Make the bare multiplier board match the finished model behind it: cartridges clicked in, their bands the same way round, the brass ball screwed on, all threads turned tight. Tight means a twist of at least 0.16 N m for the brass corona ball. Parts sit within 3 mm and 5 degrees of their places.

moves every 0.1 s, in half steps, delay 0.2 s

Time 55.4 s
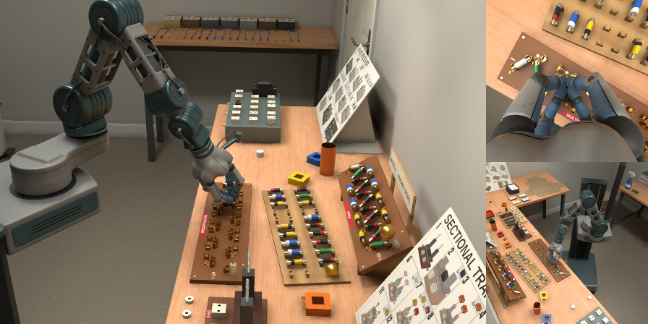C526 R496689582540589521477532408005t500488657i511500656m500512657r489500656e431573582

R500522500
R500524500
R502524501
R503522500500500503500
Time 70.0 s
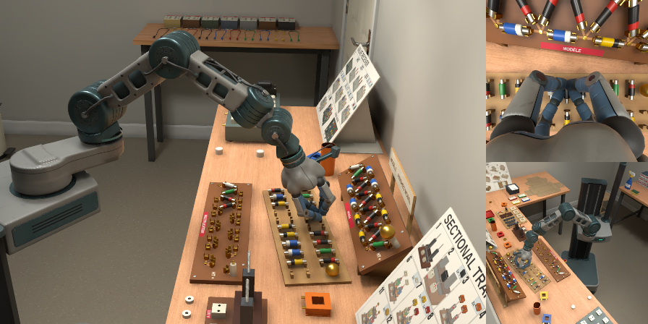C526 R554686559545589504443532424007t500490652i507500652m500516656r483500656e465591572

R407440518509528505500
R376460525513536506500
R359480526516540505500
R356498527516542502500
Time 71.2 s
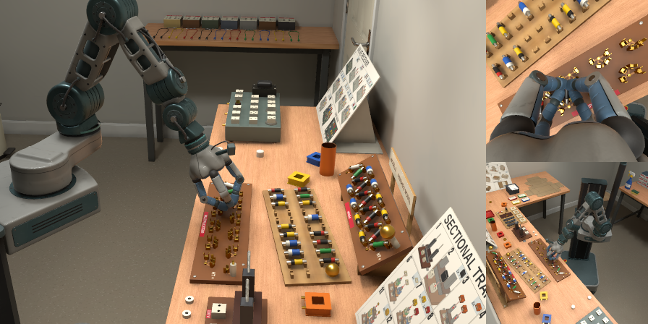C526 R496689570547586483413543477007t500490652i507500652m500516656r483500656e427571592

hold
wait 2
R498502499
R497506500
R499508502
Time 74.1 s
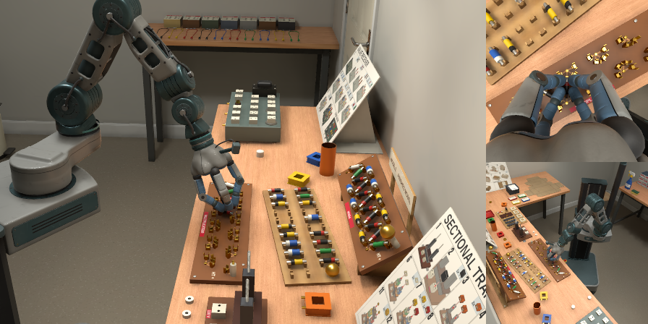C526 R495689571538589476409532474011t500486658i515500658m500516658r484500658e429572596

Rt500513494i482500490m500482491r518500491
Rt500507497i490500495m500490496r509500496
Rt500502500i498500500m500498500r501500500
Rt500501500m500499500
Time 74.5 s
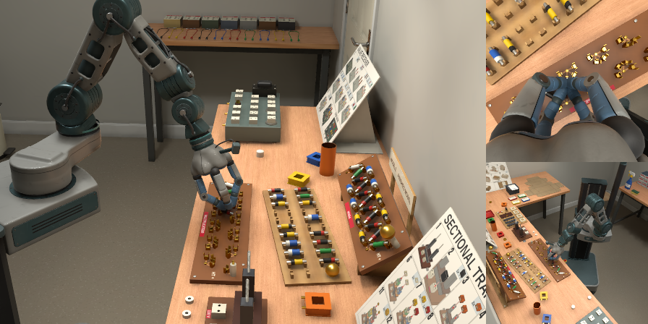C526 R495689571538589476409532474004t500489657i511500657m500512656r489500656e429572596

Ri498500499
Rt500500499i499500499m500500499r499500500
Rt500502499i497500498m500497499r502500499
R500506500t500501499i499500499m500499499r501500499
R500510500t500503499i496500499m500496499r503500499
R501514498
R501518498i496500498
R501524498i496500498
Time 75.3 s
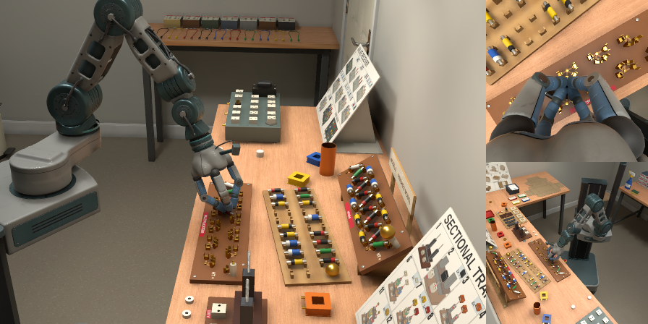C526 R495690571538589476409532474005t500488657i512500657m500512657r488500656e429573596

R501528498
R501524498
hold
hold
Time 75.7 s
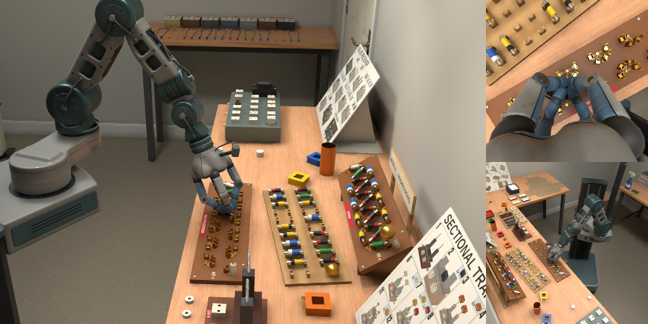C526 R495691571539589476409533474005t500488657i511500657m500512657r488500656e431573596

R501506498
R504484501502498501500
R516444512510490500500t500499499i500500499m500500499r499500500
R533412529518478499500t500493500i508500500m500507500r493500501
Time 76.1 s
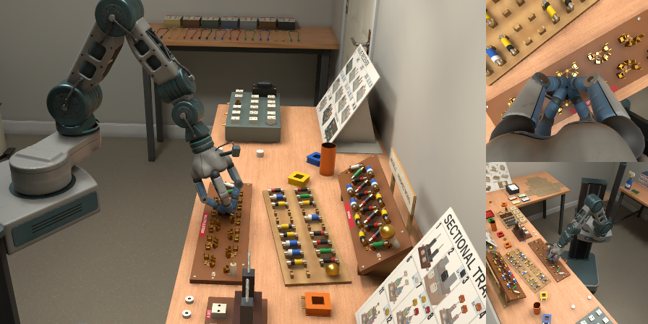C526 R495691571538590477409532474005t500488657i511500657m500512657r488500656e430573596

R563424555527462498500t500489500i512500500m500511500r489500501
R592454583528448497500t500490501i511500501m500511501r489500501
R609484601510444497500e561524497
R609508607487446494500e574542525
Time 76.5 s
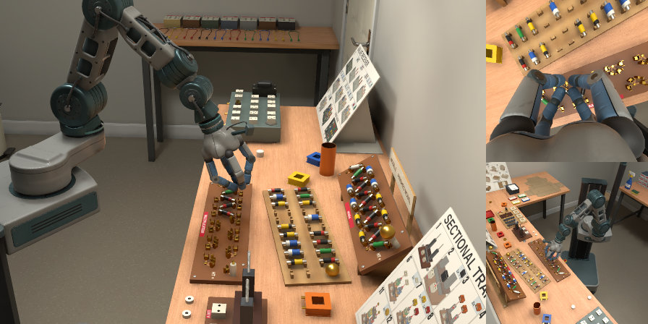C526 R505676580541591498416537461020t500480657i519500657m500519657r481500657e425569594

R594540600476454491500t500499500m500501500r499500500
R575564577477464490500
R545562543486478492500
R516548518494488495500
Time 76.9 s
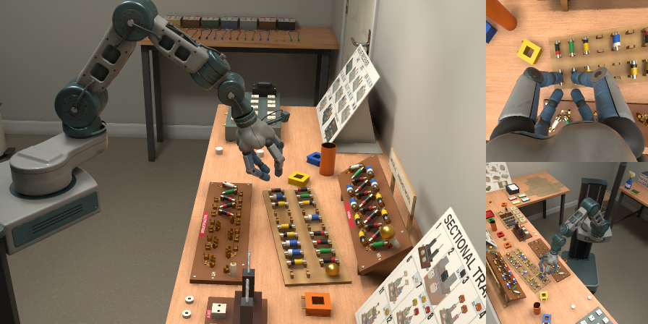C526 R527681601543590505436534431029t500476658i523500658m500524658r476500657e439576597

R505524504497494498500
R501508498
hold
hold
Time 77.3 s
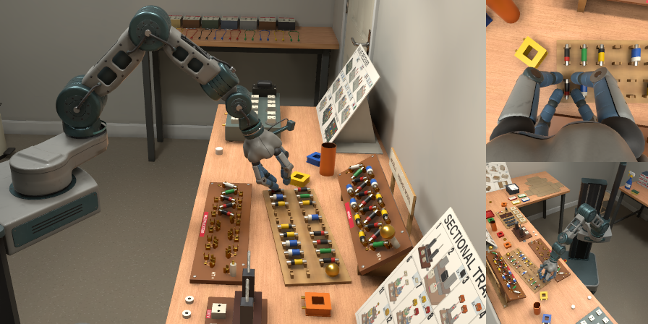C526 R531689605545589504444532424029t500476657i523500658m500524658r476500657e447583600

R502506501
R503512500
R504518501500498500500
R503520500
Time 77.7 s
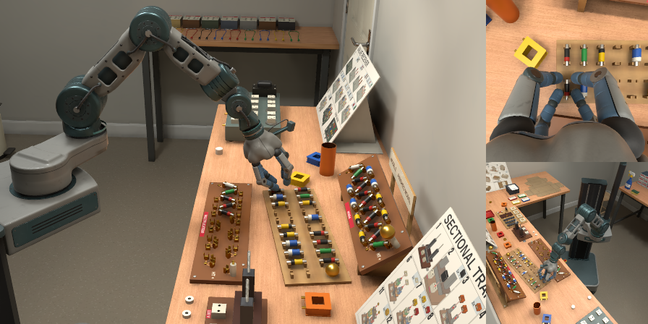C526 R531690605545589504444532424029t500476657i523500658m500524658r476500657e448583600

R503522500
R500520500
R500514500
hold
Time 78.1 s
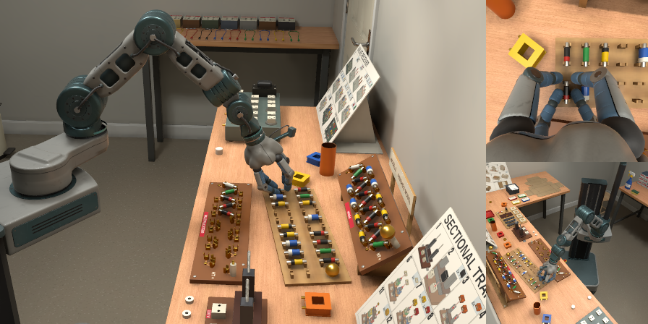C526 R532694605545589504444532423029t500476657i523500658m500524657r476500657e450585600

hold
Rt500505500i495500500m500497501r503500501
hold
Rt500505500i495500500m500497501r503500501
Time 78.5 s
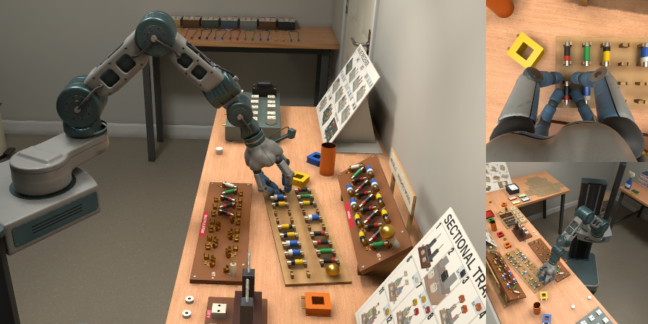C526 R532695605545589504444532423027t500476657i523500658m500522657r478500657e451586600

Rt500505500i495500500m500502501r498500501
Rt500503499i495500498m500496498r504500498
Rt500509495i485500492m500484492r515500492
Rt500516489i475500483m500473483r527500483
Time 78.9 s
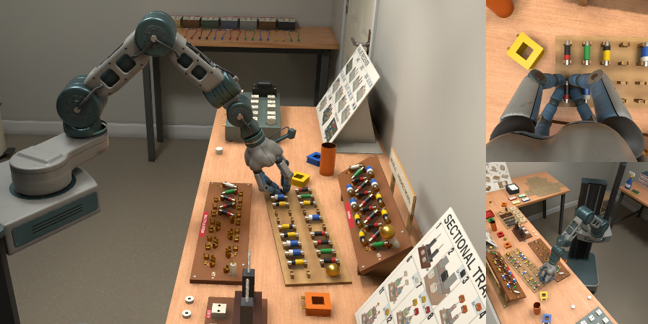C526 R532695605545589504444532423018t500483658i517500658m500520657r480500657e451586600

Rt500519487i471500478m500467477r533500477
Rt500513491i477500483m500467477r534500477
Rm500469479r532500478
R499500502
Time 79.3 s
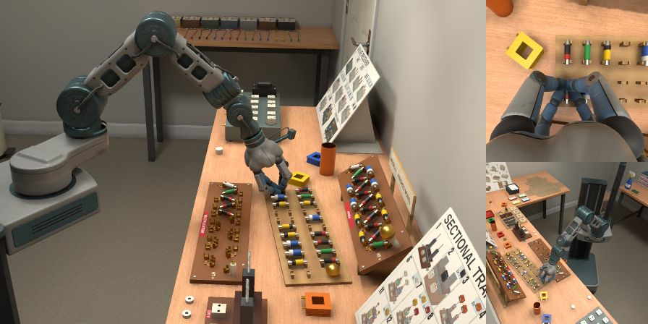C526 R532695605545589504444532423006t500491652i506500651m500516656r482500656e451586600

R499490502
R500480500t500513492
R500468500
R500466500
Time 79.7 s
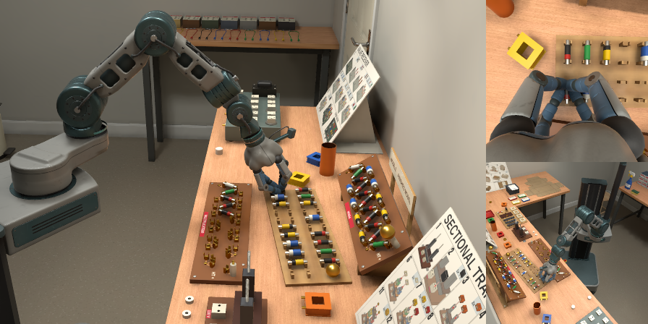C526 R531694605545589504444532423007t500490652i507500651m500516656r483500656e450586600

R500476500
hold
hold
hold
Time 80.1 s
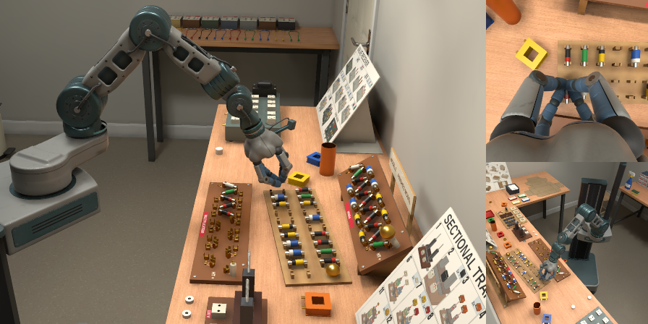C526 R531688605545589505444532423007t500490652i507500651m500516656r483500656e448583600

R501486498500498500500
R497468495
R483446479499494502500r532500478
R467432461498490503500
R444440433495486503500
